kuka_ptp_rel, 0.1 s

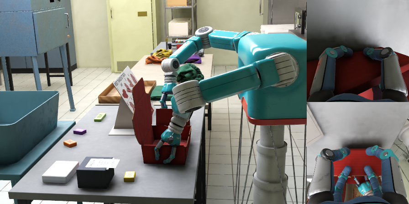R joints 75 68 -87 108 100 -53 -82, 434 -231 127, 2 35 -94, -65 71 25, 45, tips 0 -29 124, 30 0 124, 0 29 123, -30 0 124. L joints 75 30 -98 101 47 -73 -40, 457 107 23, 42 11 -90, 68 62 39, 33, tips 0 24 122, 23 0 121, 0 -23 121, -24 0 121. Torso joints 485. Base. Camera 333 1661 714, 9 -96 -28, -100 -8 -4

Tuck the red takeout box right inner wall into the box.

R: PTP_REL {A1 0.46, A2 -1.32, A3 0.18, A4 -0.02, A5 -0.61, A6 -0.19, A7 1.69}
L: GRIP(32.7)
